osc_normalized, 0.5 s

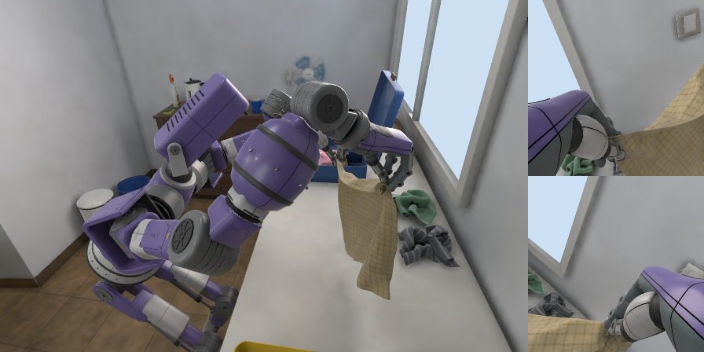R 647 -143 386, 15 20 -97, 94 28 20, 0, tips 14 46 124, 22 49 125, 6 55 126, -13 47 122. L 558 61 310, 34 -26 -91, -94 -20 -29, 0, tips 14 -45 125, 22 -53 126, 3 -48 125, -13 -47 121. Base. Camera 555 -680 690, -23 84 -49, 97 22 -7

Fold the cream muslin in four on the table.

[0.003, 0.052, -0.150, 0.050, -0.038, 0.384, 1.00, 0.000, 0.000, 0.000, 0.000, 0.000, 0.000, 0.000, 0.000, 0.000, 0.000, 0.000, 0.000, -0.050, 0.116, 0.154, 0.321, 0.122, -0.163, 0.99, 0.000, 0.000, 0.000, 0.000, 0.000, 0.000, 0.000, 0.000, 0.000, 0.000, 0.000, 0.000, 0.000, 0.000, 0.000]
